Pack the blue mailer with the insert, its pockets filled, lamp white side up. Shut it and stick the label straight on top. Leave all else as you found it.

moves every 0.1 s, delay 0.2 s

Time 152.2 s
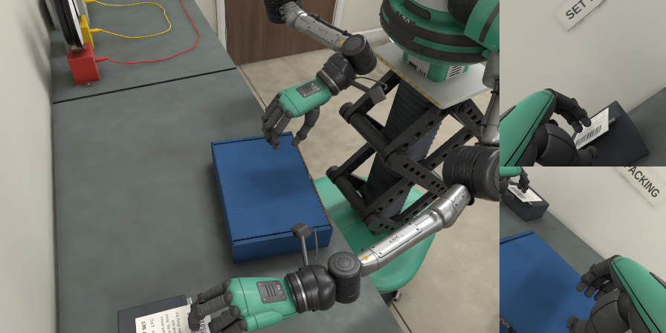C546 R522640404473596490413472460035t515522624i521572625m504572626r487572621l472574610e523604498 L487650314428567479564575518026t515474624i524432625m506432625r490460566l479461560e606629373

Lt500494500i500507500m501507500
Lt500490500i500505500m500510500
Lt500493500i500506500m500506500
Lt500496500i500505500m500505500
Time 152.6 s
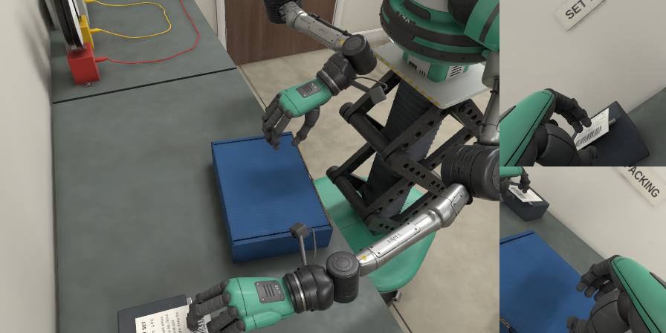C546 R522640404473596490413472460035t515522624i521572625m504572626r487572621l472574610e523604498 L486649314429567479564575518023t515473624i524434626m507434626r490460566l479461560e606628373

L500500500501500500500i500502499m500502499
Lt500495499i500503499m500504499r500500498l500500499
Lt500498500i500502500m500501500r501500500l501500500
Lt500498499m500501500r501500500l501500500
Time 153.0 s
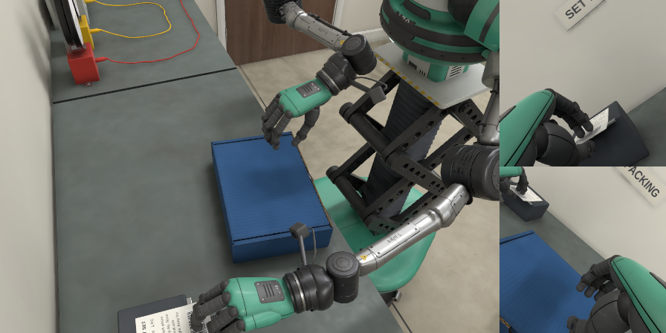C546 R522640404473596490413472460035t515522624i521572625m504572626r487572621l472574610e523604498 L486650314429567479564574519009t515466624i524441625m507442625r490460566l479461560e606628373

Lt500495498i499503499m500503499r500500499l500500499
Lt501490497i499505498m499506498r499500497l500500497
hold
Lm499506497r500500497l501500497
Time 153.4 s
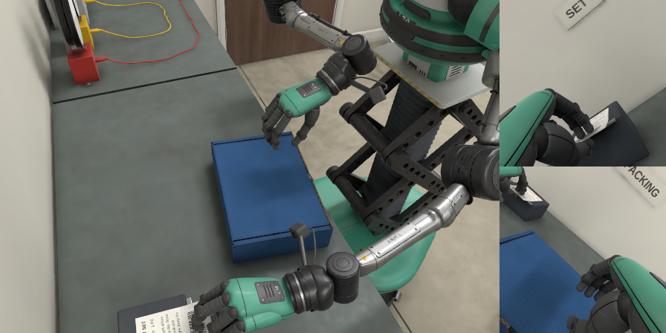C546 R522640404473596490413472460035t515522624i521572625m504572626r487572621l472574610e523604498 L486650314429567479564574519004t515462623i523443625m507443625r491460566l479461559e606628373

Lt501495498m500507497r500500497
R500500500 Ll501499498
Lr500500497l500500498
Lt500495498l500500498
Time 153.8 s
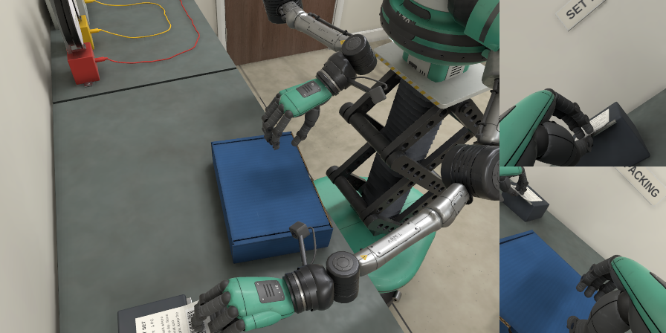C546 R522640405473596490413472460035t515522624i521572625m504572626r487572621l472574610e523604498 L486649314428567479564575519000t515459623i523444624m506444625r490460562l479461556e606628373

L501501501r500499497l500500498
L503491501l500499498
L507477502
L509469503499499500500r500499499l500499499
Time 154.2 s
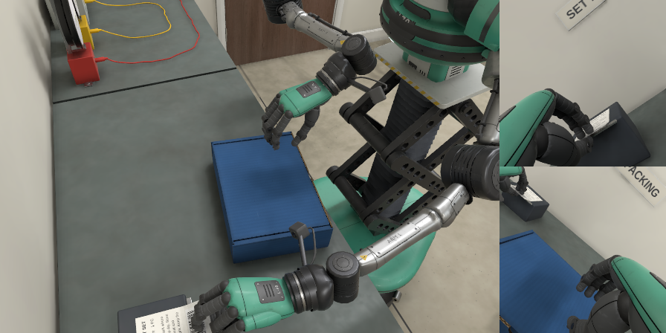C546 R522640405473596490413472460035t515522624i521572625m504572626r487572621l472574610e523605498 L486649314428566479564575519000t516460623i523445624m507444625r490460559l479460553e606628373

L509472505m500502499l500499499
L505476507i500503499r500499499
L504476507r499499499l500499499
L504477506500500501500r499499499
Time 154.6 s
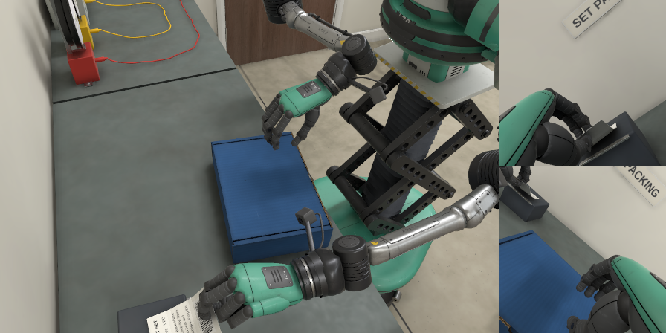C546 R522640405473596490413471460035t515522624i521572625m504572626r487572621l472574610e523604498 L489640315429567478564575519000t515458622i523446624m506447624r490459557l478459552e615622365

L507477509m499503498r499498499
L508478517499499501500
L510477519498497502500r500499500
L509482526498497502500
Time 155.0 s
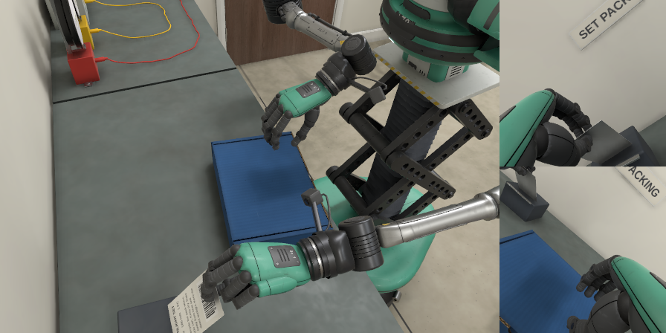C546 R522640404473596490413472460035t515522624i521572625m504572626r487572621l472574610e523605498 L491630318428566478563575519000t515458622i524446624m506447624r490458556l478458551e621605356

L507493538498495503500
L505503548498495503500
L505504545e504498500
L505498532501500499500e504494499
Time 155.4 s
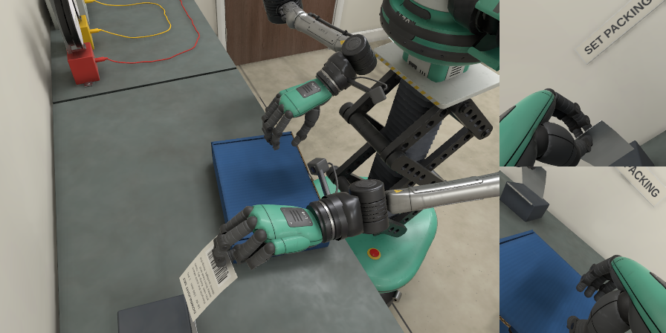C546 R522640404473596490413472460035t515522624i521572625m504572626r487572621l472574610e523604498 L495623328427562472559578521000t515458622i524446624m506447624r490457556l478458551e627594353

L504496516502501499500
L502499506
Lt500496499
Lm500502499
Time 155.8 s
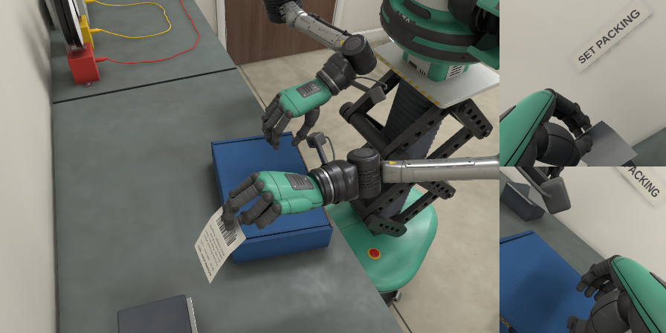C546 R522640405473596490413472460035t515522624i521572625m504572626r487572621l472574610e523605498 L497624342428562470558578522000t515458622i524446624m506447624r490457556l478458551e628593352

B499500501
B494498506
Lm500503499 B488495512
B488495512
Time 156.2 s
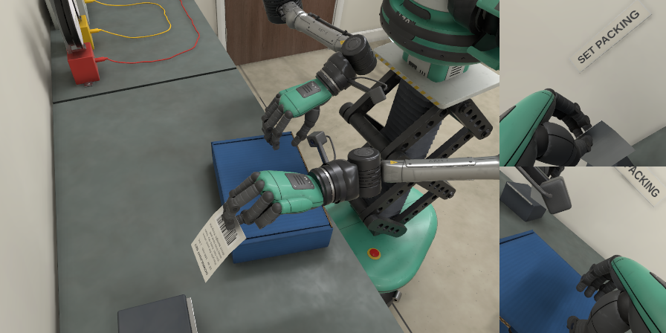C546 R522640404473596490413472460035t515522624i521572625m504572626r487572621l472574610e523604498 L498624342428563471558578523000t515458622i524446624m506447624r490457556l478458551e628593352

hold
Lt500495499
hold
Li499503499
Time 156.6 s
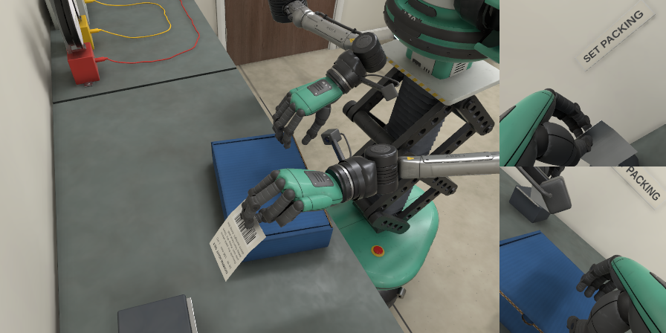C546 R528639406473596489414471458035t515522624i521572625m504572626r487572621l472574610e526604498 L505623343428562469557578524000t515458622i524446624m506447624r490457556l478458551e635593356

Li499504499m500504498
hold
hold
hold
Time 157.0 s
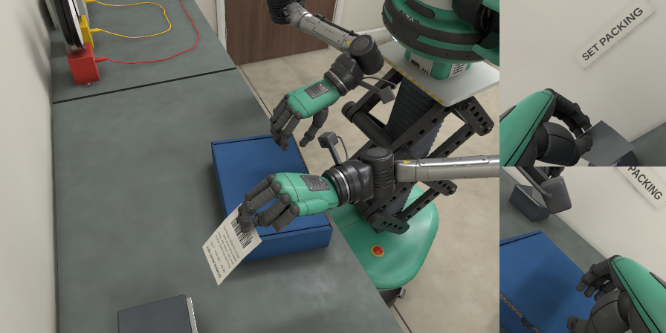C546 R527640404474596490414472458035t515522624i521572625m504572626r487572621l472574610e525605498 L504624342428563469558578524000t515458623i523446624m506447624r490457556l478458551e634593355

L499501499
Lt500494498
R500499501500499500500 L501499502
R497499505500495499500 L502499514500502500500
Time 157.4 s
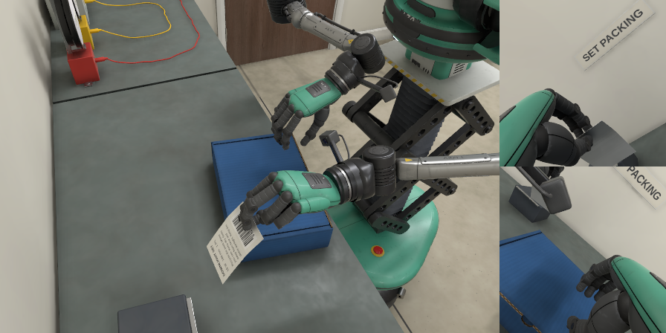C546 R527640405474596490414472458035t515522624i521572625m504572626r487572621l472574610e526604498 L504624342428563469558578524000t515458623i523446624m506447624r490457556l478458551e635593355

R492498510501489497500 L502500527500504499500
R486498514502483496500 L502500542500506499500
R482497516503479495500 L504500551500507498500
R479497516503476495500 L507500555501507498500
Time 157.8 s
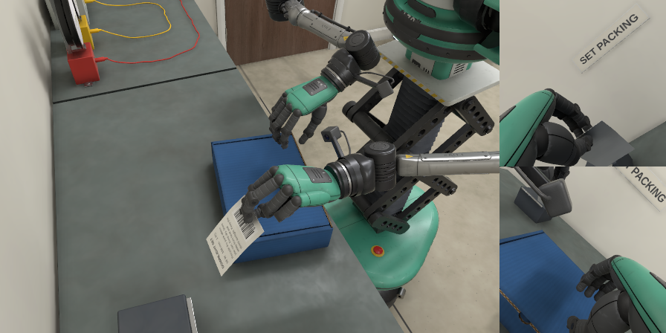C546 R526640406476596489417474452035t515522624i521572625m504572626r487572621l472574610e523604503 L505624347428563471559578523000t515458623i523446624m506447624r490457556l478458551e635593355

R478498513504475495500e490489540 L508500556501506498500e498498500
R475499509505474495500e493486532 L510501555501505499500e495499499
R471500505506473495500 L511502553501505499500
R467501500506472495500 L511507546501504498500
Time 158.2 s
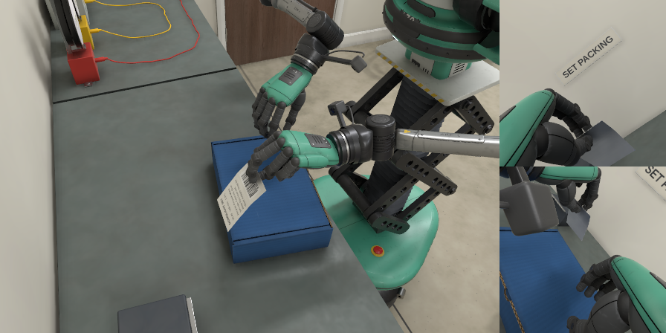C546 R518639413487598488435483426035t515522624i521572625m504572626r487572621l472574610e519601520 L507624369427565478563576518000t515458623i523446624m506447624r490457556l478458551e635593355

R465501495507472496500 L509512538
R467502491506475498500 L506517525501502499500
R472503489505479499500 L503519514
R483502492503487500500 L501519505
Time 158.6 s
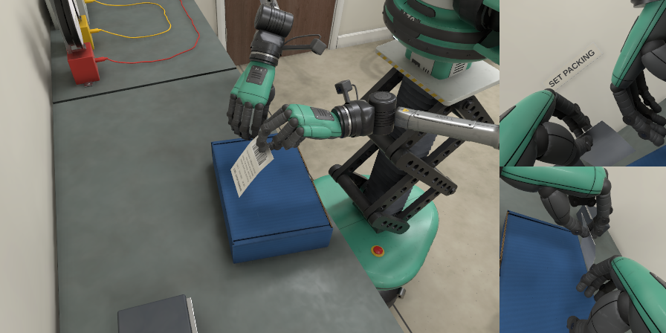C546 R506640414498600495467495406035t515522624i521572625m504572626r487572621l472574610e517597524 L512627388428567482565575515000t515458623i523446624m506447624r490457556l478458551e633595356

R493501496501494500500 L499519502
R500500500 L502519501
L506517502
L510515503e503502500
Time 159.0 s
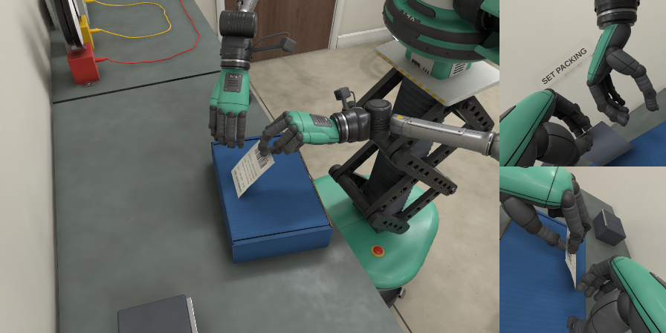C546 R498640410500600500488500401035t515522624i521572625m504572626r487572621l472574610e518596517 L512635392428567484565574515000t515458623i523446624m506447624r490457556l478458551e631599357

R500500500 L513514503
L513511503
L512510503
L508505502
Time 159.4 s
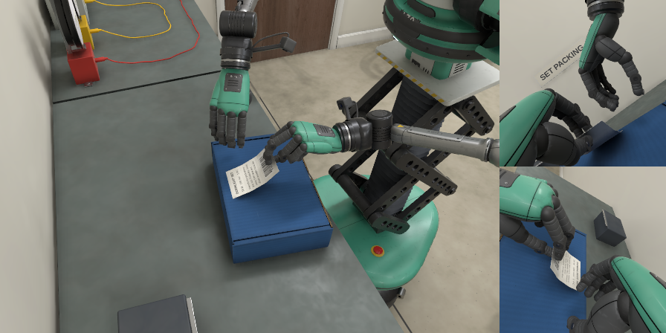C546 R498640411500600500488500401035t515522624i521572625m504572626r487572621l472574610e518596517 L515642393427567484565574515000t515458623i523446624m506447624r490457556l478458551e632601357

hold
hold
hold
hold
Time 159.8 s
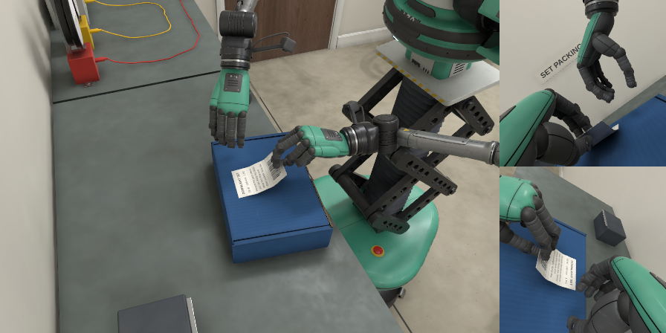C546 R498640411500600500488500401035t515522624i521572625m504572626r487572621l472574610e518596517 L519644394427567484565574515000t515458623i523446624m506447624r490457556l478458551e634602357

hold
R501499500
hold
hold
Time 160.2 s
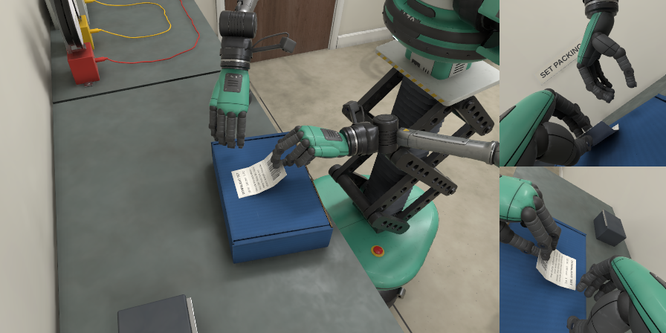C546 R498641411500600500488500401035t515522624i521572625m504572626r487572621l472574610e518596517 L519644394428567484565574515000t515458623i523446624m506447624r490457556l478458551e634602357

hold
R502501492
R503504483
R505507472
R505509466
